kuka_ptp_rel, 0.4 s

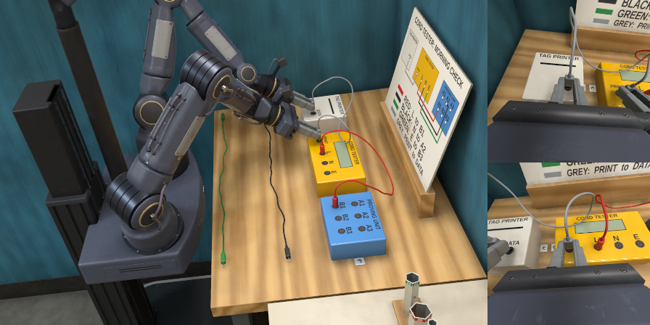R joints -40 54 10 99 77 -55 122, 523 114 87, 82 0 -58, 0 -100 0, 16. L joints 7 19 4 128 21 -26 141, 523 240 104, 82 0 -57, 0 -100 0, 16. Torso joints 493. Camera 397 -1169 1003, -6 79 -61, 99 -3 -13

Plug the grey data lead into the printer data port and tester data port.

R: PTP_REL {A1 0.18, A2 1.93, A3 -0.46, A4 -0.17, A5 -1.54, A6 0.05, A7 2.41}
R: GRIP(0.0)
L: PTP_REL {A1 2.16, A2 2.74, A3 1.22, A4 0.38, A5 -3.28, A6 -2.91, A7 2.29}
L: GRIP(0.0)
